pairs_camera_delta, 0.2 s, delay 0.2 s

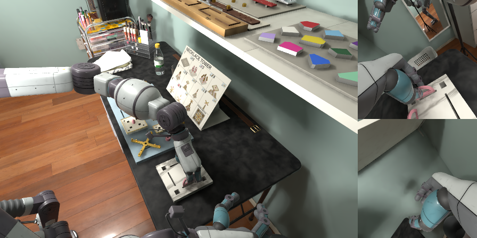R 175 224 545, 51 -35 78, 85 36 -39, 45, tips 21 26 153, 30 91 154, 6 91 154. L 43 219 809, 12 69 71, -50 -57 65, 0, tips 22 -47 153, 34 -67 155, 9 -68 154. Base. Camera 1540, -2 -72 -70

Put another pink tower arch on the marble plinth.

R: position x=+0 y=+0 z=+0 grip=-1 thumb thumb_x=+0 thumb_y=+0 thumb_z=+0 index index_x=+0 index_y=+0 index_z=+0 middle middle_x=+0 middle_y=+0 middle_z=+0 | L: position x=-1 y=+6 z=+4 rotation rx=-0.5 ry=+0.0 rz=+0.1 grip=+1 thumb thumb_x=+2 thumb_y=-16 thumb_z=-5 index index_x=-2 index_y=+9 index_z=-3 middle middle_x=-1 middle_y=+6 middle_z=-3 | base forward=+0 left=+0 turn_left=+0.0
